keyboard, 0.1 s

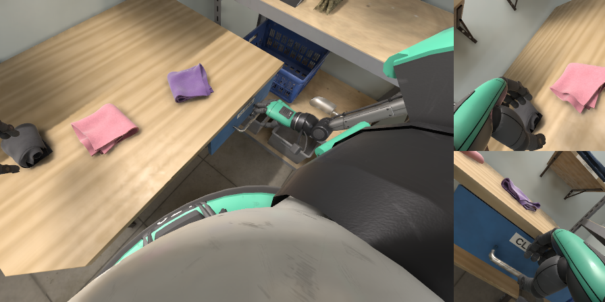R 149 543 360, -38 87 31, -68 -49 54, 30, tips 15 25 124, 21 69 125, 4 72 125, -12 70 122, -27 73 109. L -421 341 136, -5 99 14, 35 14 -93, 62, tips 15 -9 125, 21 -86 126, 4 -86 126, -13 -86 122, -28 -88 109. Base. Head -30 62. Camera 1294, 5 92 39, 100 -5 0

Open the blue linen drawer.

-
